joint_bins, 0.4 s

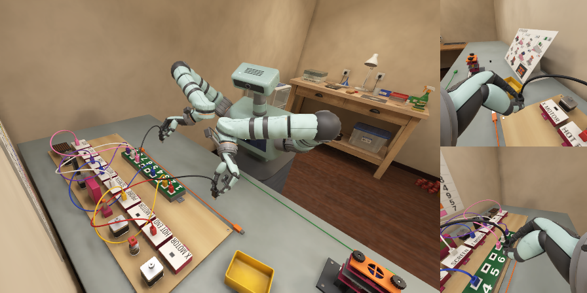R joints 149 57 -107 117 -148 130 -41, 578 -164 164, 71 0 -71, 0 -100 0, 4, tips 14 27 104, 14 50 105, 6 38 52. L joints 146 58 -110 107 -149 120 -45, 637 197 163, 71 0 -71, 0 -100 0, 5, tips 13 -27 104, 13 -50 105, 6 -38 53. Torso joints 87. Base. Camera 977 457 565, -67 -54 -51, -67 73 12

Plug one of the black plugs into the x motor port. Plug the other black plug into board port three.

129 128 128 130 128 129 128 0 128 128 128 128 128 128 128 128 128 129 129 128 130 128 129 128 0 129 128 128 128 128 128 128 128 128 128 180 128 128
